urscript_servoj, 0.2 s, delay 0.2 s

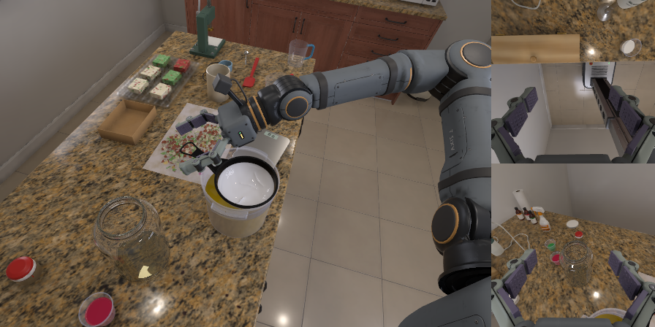R joints 0 109 120 115 -14 -2, 574 -258 440, 79 48 -39, 47 -87 -12, 106. L joints 1 138 116 136 -71 18, 403 337 389, 0 0 -100, 0 -100 0, 106. Torso joints 866. Camera 381 63 835, 12 -63 -76, -96 -27 7
servoj([0.0006, 1.9007, 2.1027, 2.0156, -0.2387, -0.0391]) # right
rq_move(0) # right
servoj([0.0134, 2.4155, 2.0304, 2.3651, -1.2452, 0.3158]) # left
rq_move(0) # left
set_torso([0.866])

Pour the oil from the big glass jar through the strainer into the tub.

servoj([0.0391, 1.4966, 2.1229, 1.5912, -0.2767, -0.0327]) # right
servoj([0.0122, 2.4032, 2.0340, 2.3521, -1.2453, 0.3226]) # left
set_torso([0.868])
